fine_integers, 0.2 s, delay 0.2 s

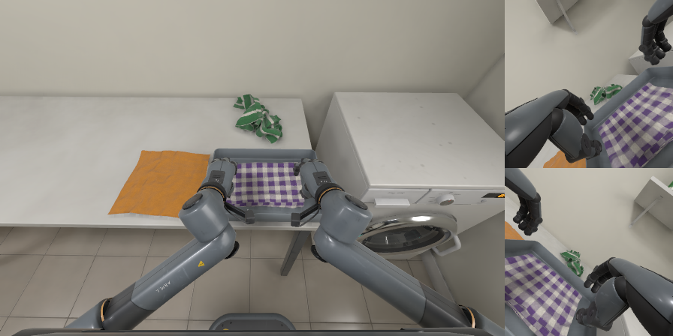R 482 -140 948, 41 4 -91, 90 11 41, 40, tips 17 19 124, 26 74 124, 6 75 124, -15 75 121. L 486 65 947, 41 -2 -91, -91 8 -41, 39, tips 17 -19 124, 26 -74 125, 6 -75 125, -15 -75 121. Base. Head 0 52. Camera 126 0 1464, 62 0 -78, 0 -100 0
48190,-14013,94831,18697,21140,4488,3959,1653,1863,12362,2603,7431,12438,560,7512,12421,-1507,7483,12129,48619,6456,94717,-18995,20753,-4218,3913,1687,-1894,12354,2604,-7444,12460,560,-7470,12471,-1509,-7508,12127,0,0,0,-8,9019

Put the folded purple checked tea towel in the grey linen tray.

48453,-13961,94598,17798,22433,4198,3451,1653,2369,12262,2603,7331,12438,560,7405,12421,-1507,7283,12129,48622,6002,94693,-19158,21092,-3882,3368,1686,-2300,12353,2604,-7244,12460,560,-7362,12471,-1510,-7208,12127,1,0,2,-27,9015
